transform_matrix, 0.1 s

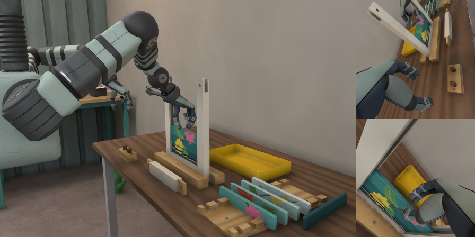R 553 7 168, 1 -1 -100, 100 0 1, 21, tips 13 22 105, 20 56 105, 5 56 105, -9 34 55. L 434 319 198, -1 0 -100, -71 70 1, 52, tips 13 -7 104, 19 -72 105, 6 -71 105, -8 -34 55. Base. Camera 23 -905 422, 47 85 -21, 87 -49 -3
right matrix: 0.001 1.000 0.006 0.553 1.000 -0.001 -0.008 0.007 -0.008 0.006 -1.000 0.168; gripper: 0.021; thumb: 0.013 0.022 0.105; index: 0.020 0.056 0.105; middle: 0.005 0.056 0.105; ring: -0.009 0.034 0.055
left matrix: -0.703 -0.711 -0.010 0.434 -0.711 0.703 0.002 0.319 0.006 0.009 -1.000 0.198; gripper: 0.052; thumb: 0.013 -0.007 0.104; index: 0.019 -0.072 0.105; middle: 0.006 -0.071 0.105; ring: -0.008 -0.034 0.055
base: 0.000 0.000 0.000

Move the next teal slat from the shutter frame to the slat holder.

right matrix: 0.002 1.000 0.013 0.558 1.000 -0.001 -0.006 0.010 -0.006 0.013 -1.000 0.146; thumb: 0.012 0.022 0.105; index: 0.020 0.056 0.106
left matrix: -0.703 -0.711 -0.011 0.434 -0.711 0.703 0.002 0.319 0.006 0.009 -1.000 0.198; middle: 0.006 -0.072 0.105
